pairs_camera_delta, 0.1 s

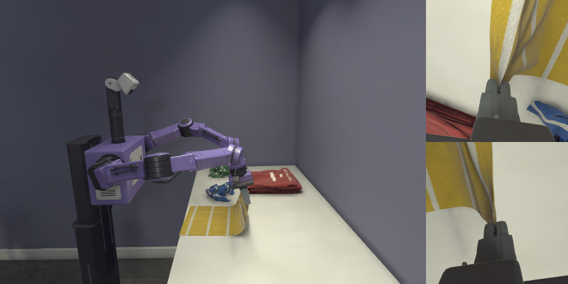R 144 249 1182, 28 94 19, 96 -27 -8, 2. L 151 211 1447, 29 94 19, -96 27 8, 2. Base. Camera 1456, -3 -98 -21

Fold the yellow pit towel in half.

R: position x=-35 y=-9 z=+1 rotation rx=+0.0 ry=-0.8 rz=+4.1 grip=-2 | L: position x=-35 y=-9 z=+1 rotation rx=+0.0 ry=-0.9 rz=+4.3 grip=-1 | base forward=+0 left=+0 turn_left=+0.0
